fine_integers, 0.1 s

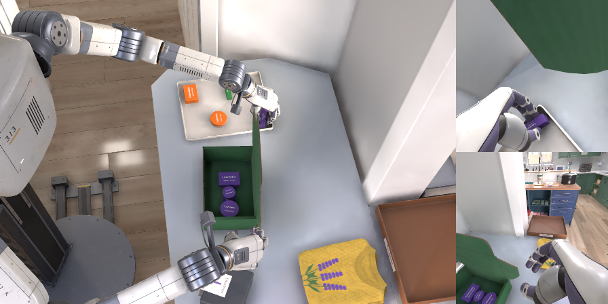R 635 -17 1140, -19 59 -79, 95 31 0, 26, tips 15 26 124, 23 67 125, 6 67 125, -10 40 67, -22 39 60. L 575 475 881, 0 0 -100, -98 -20 0, 12, tips 15 -32 124, 24 -59 125, 6 -60 125, -9 -40 62, -21 -39 56. Base. Camera 717 -521 2443, -12 47 -87, 96 28 2
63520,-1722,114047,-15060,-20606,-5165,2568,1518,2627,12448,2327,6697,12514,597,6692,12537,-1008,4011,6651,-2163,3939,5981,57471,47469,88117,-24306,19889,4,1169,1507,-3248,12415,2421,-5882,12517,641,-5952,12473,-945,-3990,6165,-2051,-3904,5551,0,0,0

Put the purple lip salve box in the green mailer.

63591,-1668,114027,-15062,-20605,-5156,2541,1520,2642,12448,2303,6742,12563,595,6712,12544,-1020,4031,6602,-2143,3949,5980,57433,47507,88317,-24326,19915,43,0,1688,-4728,11965,2280,-5137,12261,590,-5421,12243,-945,-3989,5873,-1985,-3899,5431,4,-11,2
